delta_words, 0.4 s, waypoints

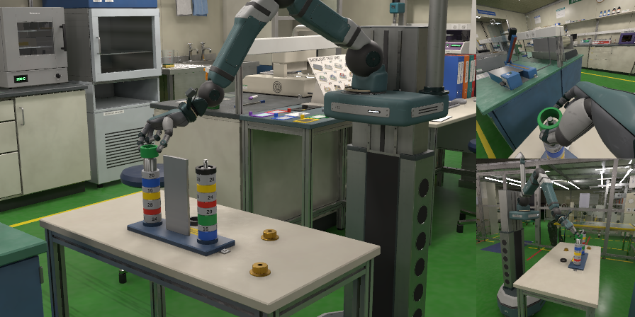R -249 356 1751, -30 71 -64, -90 0 43, 29, tips 15 16 124, 15 75 126, 7 45 63. Base. Camera 593, 0 22 98, 100 1 0

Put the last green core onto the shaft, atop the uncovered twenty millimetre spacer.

R down 36 tipaway 0 close 15t501510499i501490499m500500500 B500500500
